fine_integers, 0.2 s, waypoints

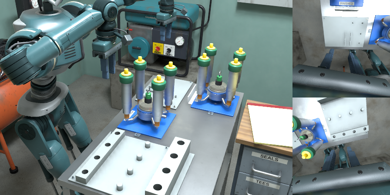R 357 -270 320, 1 1 -100, -23 -97 -1, 34. L 479 271 272, 1 -1 -100, -40 -92 1, 42. Base. Camera 650 -1209 783, -15 86 -49, 98 18 2
35665,-27034,31998,-31147,3558,-172,3426,47862,27085,27205,30668,-6442,141,4242,0,0,0

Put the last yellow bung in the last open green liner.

35117,-32092,30915,-31288,1923,-149,3426,47864,27067,27212,30677,-6445,139,4241,4,-3,0
